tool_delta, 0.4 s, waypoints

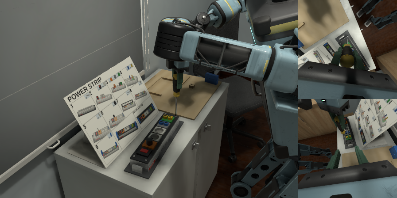R 161 503 1186, -37 62 -70, -89 0 46, 46. L 102 539 1030, 0 100 0, 31 0 -95, 33. Base. Camera 753, -1 51 86, 100 2 0

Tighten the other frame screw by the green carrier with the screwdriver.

R500500500 L499500502499500600467 B500500500
